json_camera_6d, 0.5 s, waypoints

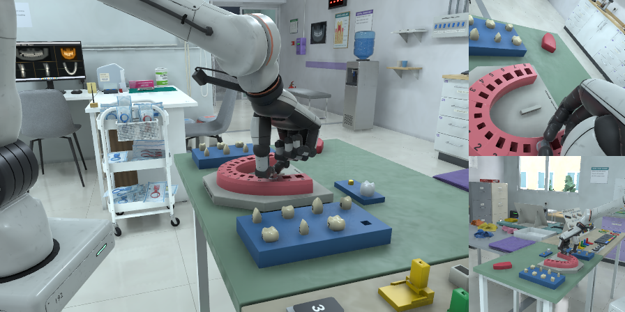R 84 42 723, 0 96 29, 62 -23 76, 0, tips 25 50 154, 26 81 157, 9 62 98, -14 58 87, -30 57 78. Base. Camera 301, -2 -96 -28
{"arm": {"position": [0.084, 0.042, 0.723], "rotation": [-0.788, -0.176, 0.590, 0.615, -0.226, 0.755], "gripper": 0.000, "thumb": [0.025, 0.050, 0.154], "index": [0.026, 0.081, 0.157], "middle": [0.009, 0.062, 0.098], "ring": [-0.014, 0.058, 0.087], "little": [-0.030, 0.057, 0.078]}, "base": [0.000, 0.000, 0.000]}

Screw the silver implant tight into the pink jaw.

{"arm": {"position": [0.080, 0.045, 0.722], "rotation": [-0.377, -0.257, 0.890, 0.926, -0.118, 0.359], "gripper": 0.000, "thumb": [0.025, 0.053, 0.153], "index": [0.027, 0.075, 0.155], "middle": [0.009, 0.063, 0.094], "ring": [-0.015, 0.059, 0.085], "little": [-0.030, 0.057, 0.076]}, "base": [0.000, 0.000, 0.000]}
